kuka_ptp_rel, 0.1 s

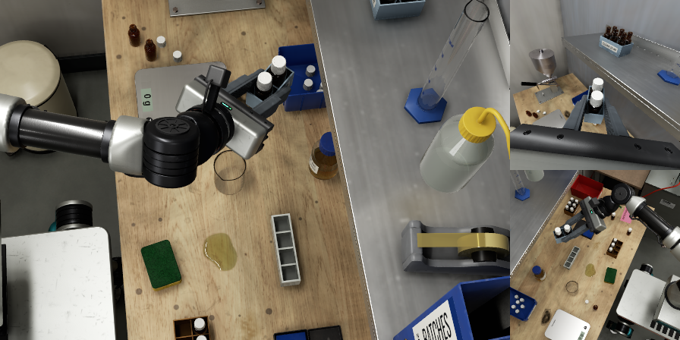R joints -45 17 -65 80 67 71 108, 617 114 584, 58 58 -57, 71 -71 0, 37. Torso joints 314. Camera 472 -434 1623, 9 37 -93, 99 -14 4

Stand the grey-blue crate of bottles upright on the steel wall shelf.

PTP_REL {A1 0.66, A2 2.15, A3 -1.19, A4 -4.55, A5 -0.49, A6 -0.15, A7 5.83}
GRIP(28.0)
